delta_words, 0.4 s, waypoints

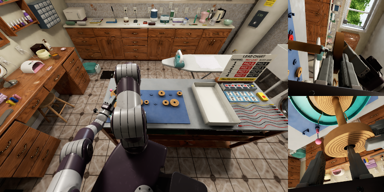R -208 605 532, -59 79 17, -36 -7 -93, 45. L -228 626 466, 30 0 95, -1 -100 0, 16. Base. Head -69 52. Camera 854, 0 79 61, 100 0 0

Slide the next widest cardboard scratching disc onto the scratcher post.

R right 0 tipaway 0 open 1 L down 7 near 1 tipaway 0 close 3 B500500500 E501500
